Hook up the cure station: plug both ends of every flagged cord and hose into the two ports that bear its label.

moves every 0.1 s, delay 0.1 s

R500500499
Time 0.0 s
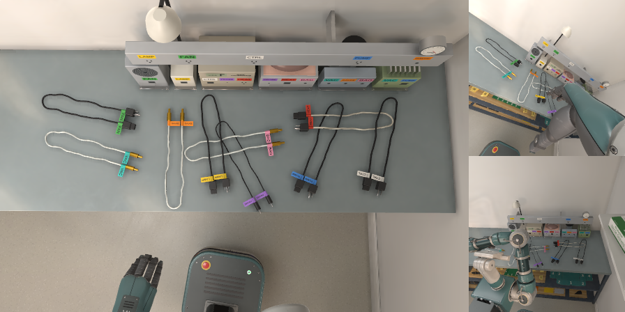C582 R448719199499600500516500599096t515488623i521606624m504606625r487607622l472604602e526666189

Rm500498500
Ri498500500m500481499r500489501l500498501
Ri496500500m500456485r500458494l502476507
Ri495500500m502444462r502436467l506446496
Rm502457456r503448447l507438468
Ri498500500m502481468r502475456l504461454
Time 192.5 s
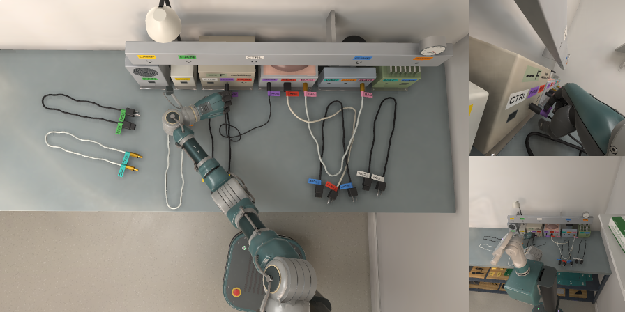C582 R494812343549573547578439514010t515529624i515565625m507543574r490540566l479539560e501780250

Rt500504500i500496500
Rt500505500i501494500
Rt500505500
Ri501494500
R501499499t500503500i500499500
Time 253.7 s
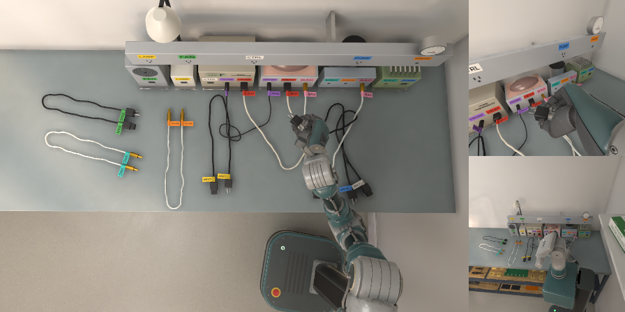C582 R551774310456576547572498570009t515531624i515565625m506545563r490543556l478542550e595800227

R472488513500519500500e445491521
R472489513500519500500e435490510
R471489512500519500500e432486503
R471488512500519500500e434481500
R472487513500519500500e436475499
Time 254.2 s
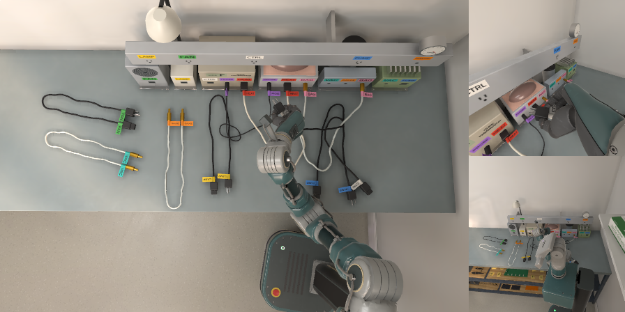C582 R536768319475577559591498540009t514531624i515565625m506545563r490543556l478542550e564794236

R472488513500519500500e439470498
R472488513500519500500e443465498
R472488515500518500500e448459501
R474491522500517500500e456455507
R478496529500514500500e469455517
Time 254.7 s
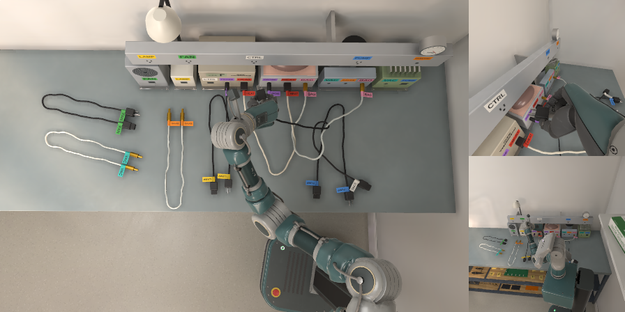C582 R521762328497577564600498507009t513531624i515565625m506545563r490543556l478542550e533777235

R487501531500508500500
R497504527501503501500
R501503514t507532486i506467484
R501500503
R500498498500500500500
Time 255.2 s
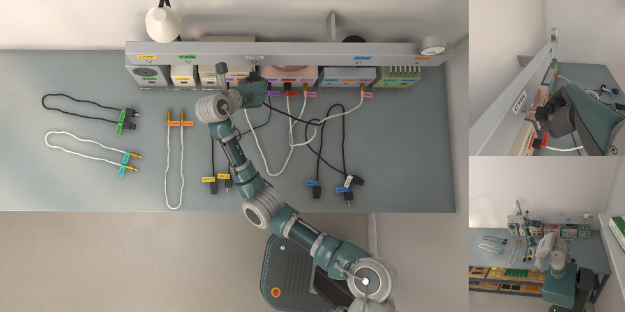C582 R516763341504577564600498496009t513531624i516565625m506545563r490543556l478542550e525763243

hold
hold
hold
Rt508532486
R502499498
R503498498
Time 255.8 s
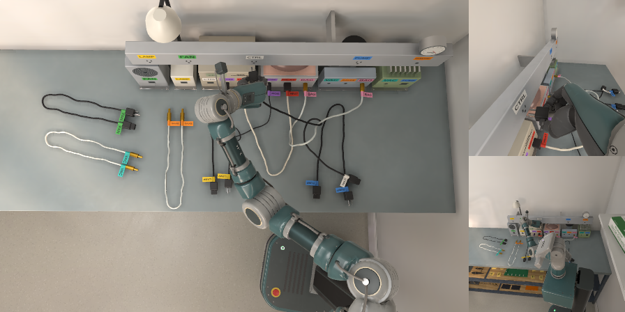C582 R516763340504577564600498496009t513531624i517565625m506545563r490543556l478542550e525763244

hold
hold
hold
R502500500500502502500t508532486
R502501502500504504500
R502501503500505506500
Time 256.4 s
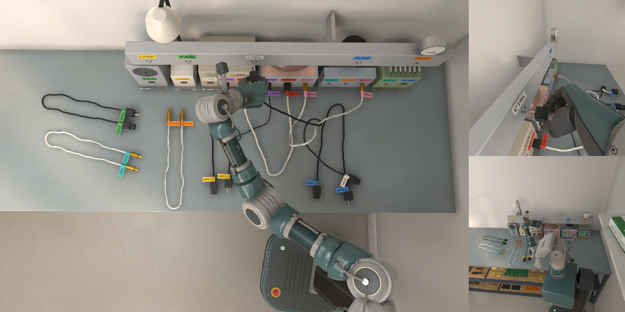C582 R517763340504577564600499495009t514531624i517565625m506545563r490543556l478542550e525763244

R502501502499505505500
R501500501499503503500
hold
hold
Rt508532485
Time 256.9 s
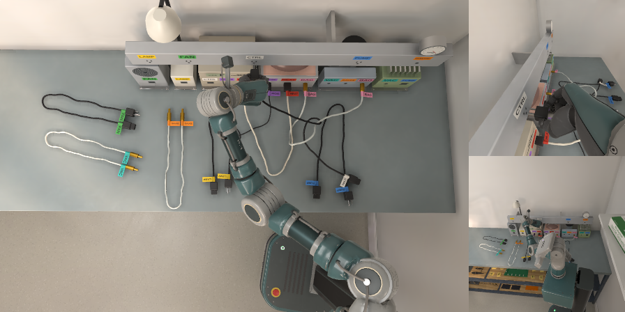C582 R517764342503577563599506489009t515531624i517565625m506545563r490543556l478542550e524760246

hold
R501498499
R500498500501500499500
R500498501
R501498502500500499500
